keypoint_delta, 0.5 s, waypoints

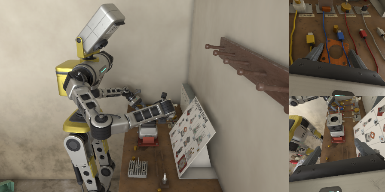R 67 580 1097, -15 64 75, 98 0 19, 108. L 5 815 1671, 71 64 -28, -36 0 -93, 85. Base. Camera 830, 0 38 92, 100 -1 0

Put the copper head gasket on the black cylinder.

R500500500 L497500500505501513494501485 B500500500
